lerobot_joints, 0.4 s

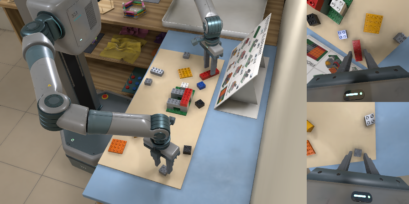R joints 92 47 -105 74 -85 77 -52, 700 -416 50, 0 0 -100, 98 -20 0, 46. L joints 87 29 -96 84 88 -82 -74, 684 162 50, 0 0 -100, -78 62 0, 46. Torso joints 644. Camera 1011 -942 1142, -34 56 -76, 90 43 -8
{"right_j1.pos": 92.1, "right_j2.pos": 47.1, "right_j3.pos": -105.0, "right_j4.pos": 74.4, "right_j5.pos": -85.3, "right_j6.pos": 77.2, "right_j7.pos": -52.0, "right_grip.pos": 36, "left_j1.pos": 87.2, "left_j2.pos": 28.8, "left_j3.pos": -95.9, "left_j4.pos": 83.6, "left_j5.pos": 88.1, "left_j6.pos": -82.4, "left_j7.pos": -73.6, "left_grip.pos": 36, "t1.pos": 643.9}

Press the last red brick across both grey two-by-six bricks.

{"right_j1.pos": 92.0, "right_j2.pos": 47.1, "right_j3.pos": -105.0, "right_j4.pos": 74.4, "right_j5.pos": -85.3, "right_j6.pos": 77.2, "right_j7.pos": -52.0, "right_grip.pos": 36, "left_j1.pos": 85.9, "left_j2.pos": 28.4, "left_j3.pos": -97.7, "left_j4.pos": 82.6, "left_j5.pos": 87.4, "left_j6.pos": -79.8, "left_j7.pos": -74.0, "left_grip.pos": 36, "t1.pos": 644.5}
